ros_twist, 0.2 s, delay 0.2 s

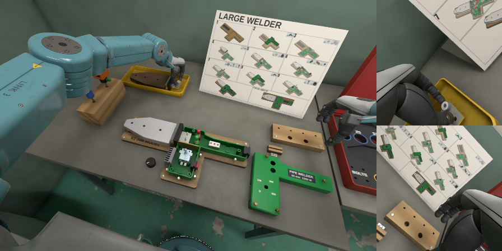R 523 -260 903, 0 0 -100, 100 0 0, 64, tips 15 7 124, 24 86 126, 6 87 126. L 739 228 791, 0 0 -100, -97 25 0, 9, tips 15 -29 125, 16 -64 126, 7 -43 72. Base. Head 16 53. Camera 176 20 1265, 57 16 -80, 28 -96 0

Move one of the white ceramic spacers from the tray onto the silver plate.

right_twist: {linear: {x: 0.000, y: 0.000, z: 0.000}, angular: {x: 0.00, y: 0.00, z: 0.00}}
right_gripper: {position: 0.065}
right_thumb: {thumb_x: 0.000, thumb_y: 0.000, thumb_z: 0.000}
right_index: {index_x: 0.000, index_y: 0.000, index_z: 0.000}
right_middle: {middle_x: 0.000, middle_y: 0.000, middle_z: 0.000}
left_twist: {linear: {x: 0.000, y: 0.000, z: 0.000}, angular: {x: 0.00, y: 0.00, z: 0.00}}
left_gripper: {position: 0.000}
left_thumb: {thumb_x: 0.000, thumb_y: -0.007, thumb_z: 0.000}
left_index: {index_x: 0.005, index_y: 0.017, index_z: 0.001}
left_middle: {middle_x: 0.000, middle_y: 0.000, middle_z: 0.000}
cmd_vel: {linear: {x: 0.000, y: 0.000}, angular: {z: 0.00}}
head: {pan: 0.00, tilt: 0.00}
